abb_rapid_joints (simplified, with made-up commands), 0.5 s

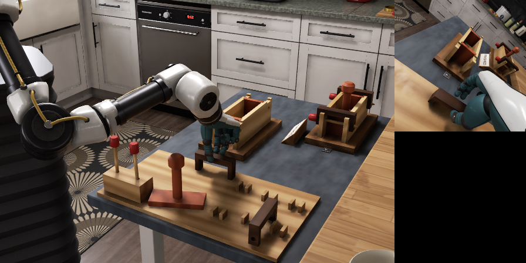R joints 3 39 102 54 -69 -24, 449 -363 67, 0 0 -100, 86 51 0, 29, tips 15 24 125, 23 67 126, 6 69 125, -10 40 66, -21 39 60. Torso joints 457. Base. Camera -92 -1276 638, 43 79 -43, 88 -48 -1
MoveAbsJ [3.4,38.7,102.2,54.1,-68.9,-23.9], v10, fine, tool0;
g_MoveTo 28.7;
Set_thumb [14.9,24.4,124.7];
Set_index [23.4,67.1,125.7];
Set_middle [6.5,69.2,125.2];
Set_ring [-9.6,40.0,66.0];
Set_little [-21.0,38.7,59.6];
Set_torso [457.3];
Set_base [0.0,0.0,0.0];

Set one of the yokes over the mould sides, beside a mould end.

MoveAbsJ [3.4,38.3,101.8,53.9,-68.6,-24.3], v10, fine, tool0;
g_MoveTo 4.3;
Set_thumb [14.9,28.0,123.9];
Set_index [23.6,61.6,125.0];
Set_middle [6.5,59.7,125.3];
Set_ring [-9.7,39.9,66.0];
Set_little [-20.7,38.7,59.6];
Set_base [-0.1,-0.1,0.0];
